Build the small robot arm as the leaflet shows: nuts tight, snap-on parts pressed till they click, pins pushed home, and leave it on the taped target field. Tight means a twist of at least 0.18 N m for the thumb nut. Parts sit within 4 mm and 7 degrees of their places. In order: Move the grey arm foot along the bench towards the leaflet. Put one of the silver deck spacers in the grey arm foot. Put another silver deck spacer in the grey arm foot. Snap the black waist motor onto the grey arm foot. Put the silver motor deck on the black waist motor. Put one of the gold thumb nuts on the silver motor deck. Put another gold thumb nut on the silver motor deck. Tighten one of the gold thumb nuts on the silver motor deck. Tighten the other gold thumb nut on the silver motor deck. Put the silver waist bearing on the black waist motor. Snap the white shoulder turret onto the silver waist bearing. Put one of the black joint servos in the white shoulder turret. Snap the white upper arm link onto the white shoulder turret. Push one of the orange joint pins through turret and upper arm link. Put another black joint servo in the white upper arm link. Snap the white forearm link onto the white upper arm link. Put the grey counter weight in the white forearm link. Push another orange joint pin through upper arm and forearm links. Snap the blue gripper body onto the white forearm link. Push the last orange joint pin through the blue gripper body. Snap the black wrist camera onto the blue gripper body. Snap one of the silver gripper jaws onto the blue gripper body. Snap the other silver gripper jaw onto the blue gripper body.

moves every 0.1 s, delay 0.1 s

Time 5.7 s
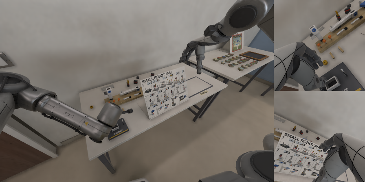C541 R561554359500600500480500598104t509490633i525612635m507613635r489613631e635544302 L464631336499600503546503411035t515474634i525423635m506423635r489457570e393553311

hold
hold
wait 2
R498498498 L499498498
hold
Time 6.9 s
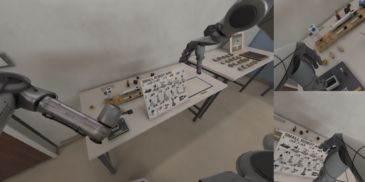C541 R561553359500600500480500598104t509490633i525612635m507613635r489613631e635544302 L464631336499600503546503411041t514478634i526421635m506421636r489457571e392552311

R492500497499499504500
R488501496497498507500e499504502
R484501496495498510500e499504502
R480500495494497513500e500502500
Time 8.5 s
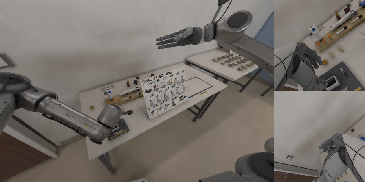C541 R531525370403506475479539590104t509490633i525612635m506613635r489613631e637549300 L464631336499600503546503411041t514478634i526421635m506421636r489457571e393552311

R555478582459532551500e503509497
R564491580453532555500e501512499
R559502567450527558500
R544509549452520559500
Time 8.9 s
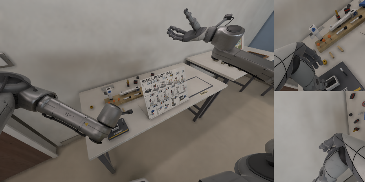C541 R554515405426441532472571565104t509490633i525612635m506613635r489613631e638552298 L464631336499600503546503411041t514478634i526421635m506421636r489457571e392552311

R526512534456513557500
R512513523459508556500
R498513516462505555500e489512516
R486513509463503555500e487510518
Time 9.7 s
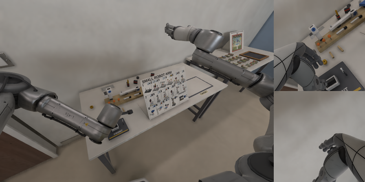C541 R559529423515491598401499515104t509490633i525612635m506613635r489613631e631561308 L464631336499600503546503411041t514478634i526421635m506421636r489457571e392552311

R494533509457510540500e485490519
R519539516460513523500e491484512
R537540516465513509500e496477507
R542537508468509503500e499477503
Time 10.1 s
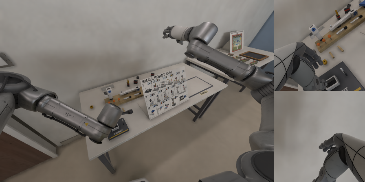C541 R560545428520553583415468541104t509490633i525612635m506613635r489613631e626559315 L464631336499600503546503411041t514478634i526421635m506421636r489457571e393552311

R539533499469506502500
R532527490470503503500
R524523483472501504500
R518517478474498505500e499481500
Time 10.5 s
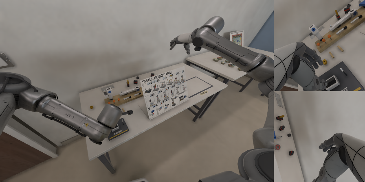C541 R575561426523583551419487558104t509490633i525612635m506613635r489613631e626550315 L464631336499600503546503411041t514478634i526421635m506421636r489457571e393553311

R513512474475496507500e499481499
R508505472478495508500e498483501
R504500471480493509500e498487500
R500494472482492510500e497486501
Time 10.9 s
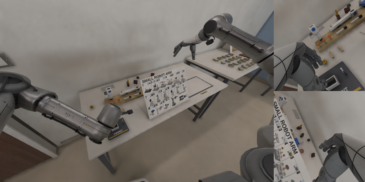C541 R579566414512597522417498555104t509490633i525612635m506613635r489613631e627542313 L464631336499600503546503411041t514478634i526421635m506421636r489457571e392552311

R498491472484492511500e497488502
R497488473487491511500e498490500
R496486475489491511500e498492500
R496484477490492510500e497492501
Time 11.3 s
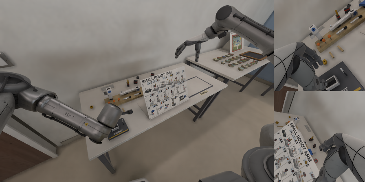C541 R578563402496600502411495544104t509490633i525612635m506613635r489613631e627536312 L464631336499600503546503411041t514478634i526421635m506421636r489457571e392552311

R495484479492492509500e497493502
R495486481493493508500e497495502
R495487484495494508500e497495504
R496488487496495507500e497497504
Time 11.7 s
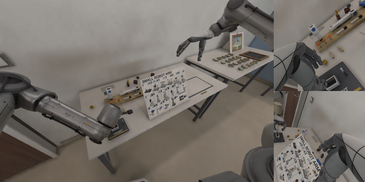C541 R576557394484598491407488536104t509490633i525612635m506613635r489613631e627533311 L464631336499600503546503411041t514478634i526421635m506421636r489457571e392552311

R497490490497496505500e497498503
R498493493498497503500
R498496495499498502500
R499497497
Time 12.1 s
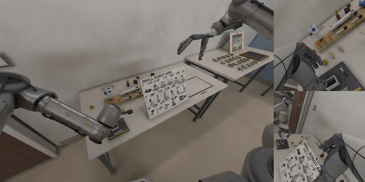C541 R575554390478597486406483531104t509490633i525612635m506613635r489613631e627532310 L464631336499600503546503411041t514478634i526421635m506421636r489457571e392552311

hold
hold
hold
L500510497500499500500
L501520495
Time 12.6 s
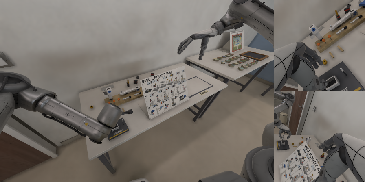C541 R575553390477596486406482531104t509490633i525612635m506613635r489613631e627532310 L464631336499600503546503411041t514478634i526421635m506421636r489457571e392552311

L501527496
L500528497500499500500e505519501
L500529498
L500527499
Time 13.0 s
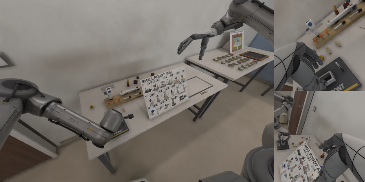C541 R575554390477596486406482531104t509490633i525612635m506613635r489613631e627532310 L464641335498600502547503412041t514478634i526421635m506421636r489457571e394560311

L499523499
L499516498t500497500i500502500m500502500
L499509498t501494500i500505500m500506500
L499502499500501500500i500505500
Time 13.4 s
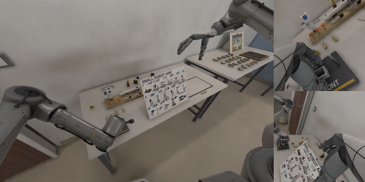C541 R575554390477596486406482531104t509490633i525612635m506613635r489613631e627532310 L464651334498600502548503412040t514477634i526421635m506421636r489457571e396567311

Lt501495500i500505500m500506500
Lt501496500i500505500m500506500
Lt501496500i500505500m500506500
Lt501496500i500506500m500501499
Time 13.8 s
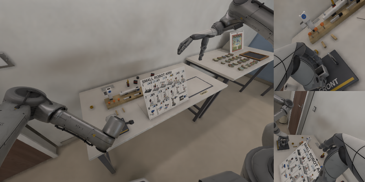C541 R575554390477596486406482531104t509490633i525612635m506613635r489613631e627532310 L464651335498600502547503412027t515471634i526428636m506428636r489457571e395568311

Lt501492498i499504499m500505498
L500499499t502476492i498511496m500512494r500500497
L500495499500499499500t504463484i497518493m499519491
L500489499t505461481i497520492m499521490r500500497e501491502
L500482499501500500500t505460481i497521492m499522490r500500497
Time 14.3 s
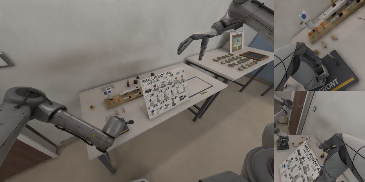C541 R575554390477596486406482531104t509490633i525612635m506613635r489613631e627532310 L464651334499600502547502412022t515468634i526430635m507430635r489456569e395568310

L500475499t505461482i497522492r500500497
L500470499t504461482r500500497
L500474499t504461482r500499497
L500482499t505460481r500499497
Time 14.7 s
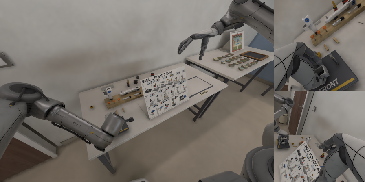C541 R575554390477596486406482531104t509490633i525612635m506613635r489613631e627532310 L464644334498600502547503412022t515468634i525430635m507430636r489456566e395563311

Lt505460481i498521492r500499497
Lt505460481r500499497
Lt504460481
Lt505460482r500499499
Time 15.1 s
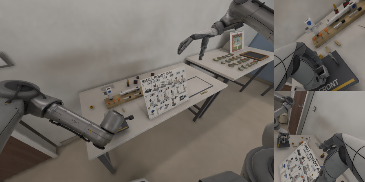C541 R575554390477596486406482531104t509490633i525612635m506613635r489613631e627532310 L464641334498600502547503412021t515468634i527431635m508430636r489455562e394561311

Lt505460481r500499499
Lt505460481
L500496498t505460481
Lt505460481
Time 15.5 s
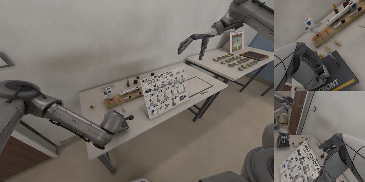C541 R575554390477596486406482531104t509490633i525612635m506613635r489613631e628532310 L464641334498600502547503412022t515468634i527431635m508430636r489454560e394561311

Lt505460481
Lt505460481
Lt505460481
R499504498 L500488499t505460481
R499515498 L503477500t505460481e500483502
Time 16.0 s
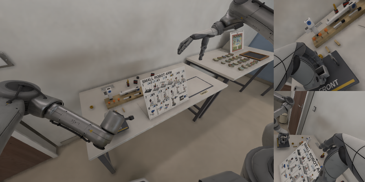C541 R575554390477596486406482531104t509490633i525612635m506613635r489613631e628532310 L464641334498600502547503412022t515468634i527431635m508430636r489454560e395561311

R499526497 L510465503500501500500t505460481e505475505
R500532497 L519457507500502500500t505460481e514472509
R500531498e500509503 L526454509500503500500t505460481e518471510
R499525498500500500500e500511502 L530450511501503499500t505460481e522468510
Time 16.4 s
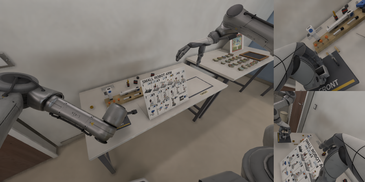C541 R575565390477596486406483531104t509490633i525612635m506613635r489613631e629535309 L470629336498600502546503411021t515468634i527431635m508430636r489454560e397554313

R498515497 L533449511501504499500t505460481e525465509
R499506497e499507502 L535450511501504499500t506460481e528468509
Re497502504 L538454507500504500500t506460481e532472509
R499499498 L542457503500503500500t506460481e535476509
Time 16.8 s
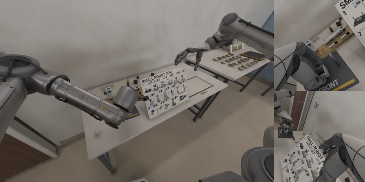C541 R575571390477596485406483531104t509490633i525612635m506613635r489613631e630537308 L484611341499600503541503409021t515468634i527431635m508430636r489454560e407541317

L547464497501504499500t506460481e541480508
L551471490501504499500t506460481e548474506
L551481483500504499500t506460481e552472503
L551487477501504499500t505460481e553482502
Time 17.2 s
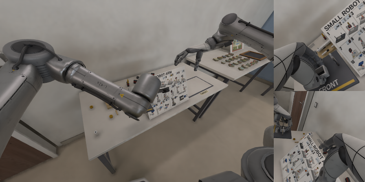C541 R575571390477596485406483531104t509490633i525612635m506613635r489613631e630537308 L503599340499600503536503407021t515468634i527431635m508430636r489454560e423532320

L550496473501504499500t505460481e552493501
L549501472500504499500t505460481e556488496
L548505473500503499500t505460481e556488493
R499498498 L546507474501503499500t505460481e551499493
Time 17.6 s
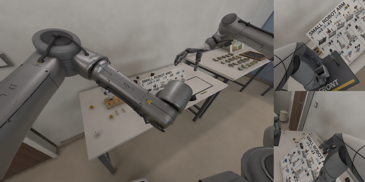C541 R575571390477596485406483531104t509490633i525612635m506613635r489613631e630537308 L524600330500600503531503405021t515468634i527431635m508430636r489454560e446526320

L541508476500503499500t505460481e546509493
L535508480500503499500t505460481e536511494
L526508485t505460481e529505493
L519506489t505460481e525495491
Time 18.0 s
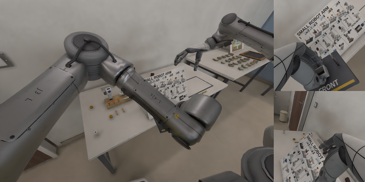C541 R574571390477596485406483531104t509490633i525612635m506613635r489613631e629537308 L540606321500600503528503404021t515468634i527431635m508430636r489454560e465527317

L512502493501501499500t505460481e517490492
Lt505460481e509493495
Lt505460481
Lt505460481
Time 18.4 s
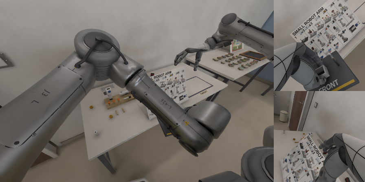C541 R574571390477596486406482531104t509490633i525612635m506613635r489613631e629537308 L545609319500600504527504404021t515468634i527431635m508430636r489454560e472525314

Lt505460481
L499495498t505460481
Lt505460481
R500498497 Lt505460481
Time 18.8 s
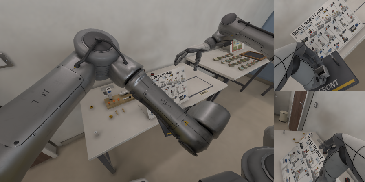C541 R574571390477596485406483531104t509490633i525612635m506613635r489613631e629537308 L545609319501600504527503404021t515468634i527431635m508430636r489454560e472525314

L499494498t505460481
Lt505460481
L499494498500500500500t505460481
Lt505460481
Lt505460481
Lt505460481 B501497501
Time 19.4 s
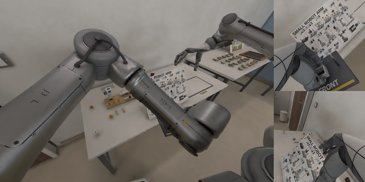C541 R575571390477596485406483531104t509490633i525612635m506613635r489613631e629537308 L545608319500600504527503404021t515468634i527431635m508430636r489454560e472525314

Lt505460481 B502493502
R499498498 Lt505460481 B504487503
Lt505460481 B505482504
Lt505460481 B507477506
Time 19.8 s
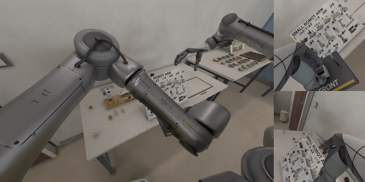C541 R575571390477596486406483531104t509490633i525612635m506613635r489613631e629537308 L546608319501600504527503404021t515468634i527431635m508430636r489454560e472525314

Lt505460481 B508472507
Lt505460481 B510466509
L499494499t505460481 B512462510
Lt505460481 B513458511
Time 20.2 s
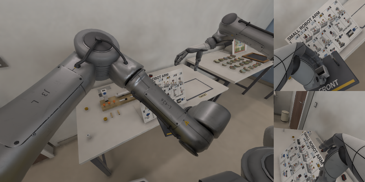C541 R575571390477596486406483531104t509490633i525612635m506613635r489613631e628537307 L545608319500600504527503404021t515468634i527431635m508430636r489454560e472525314

Lt505460481 B514454511
Lt505460481 B515449513
Lt505460481 B516447514
Lt505460481 B517444515
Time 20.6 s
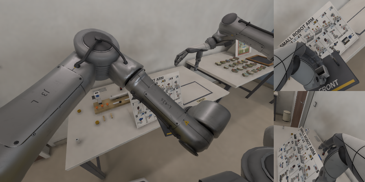C541 R575571390477596486406483531104t509490633i525612635m506613635r489613631e628537306 L545608319500600504527503404021t515468634i527431635m508430636r489454560e471525313

Lt505460481 B518441515
Lt505460481 B519439515
Lt505460481 B520437516
Lt505460481 B520436516
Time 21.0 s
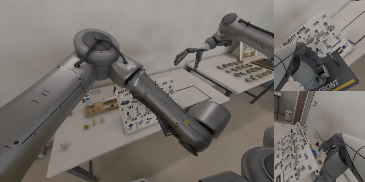C541 R574571390477596486406483531104t509490633i525612635m506613635r489613631e627537306 L545608319500600504527503404021t515468634i527431635m508430636r489454560e470525313

Lt505460481 B520435517
Lt505460481 B520435517
R499498498 Lt505460481 B520435517
Lt505460481 B520435516
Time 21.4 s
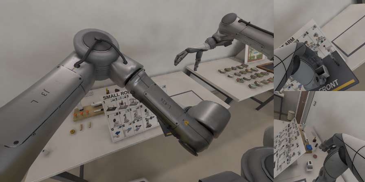C541 R574571390477596485406483531104t509490633i525612635m506613635r489613631e627537306 L545608319500600504527503404021t515468634i527431635m508430636r489454560e470525313

Lt505460481 B520436516
Lt505460481 B519438516
Lt505460481 B518441516
Lt505460481 B518443515
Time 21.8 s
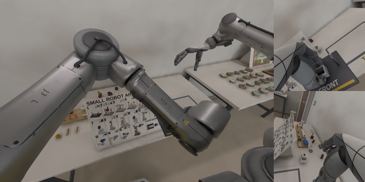C541 R574571390477596485406482531104t509490633i525612635m506613635r489613631e626537306 L545608319500600503527503404021t515468634i527431635m508430636r489454560e469525313

Lt505460481 B517445514
Lt505460481 B515449513
Lt505460481 B514452512
Lt505460481 B513456511
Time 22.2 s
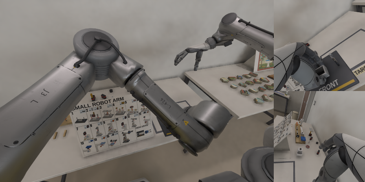C541 R574571390477596485406482531104t509490633i525612635m506613635r489613631e627537306 L545608319500600503527503404021t515468634i527431635m508430636r489454560e470525313

Lt505460481 B512460510
Lt505460481 B511465509
Lt505460481 B509470508
Lt505460481 B507475506
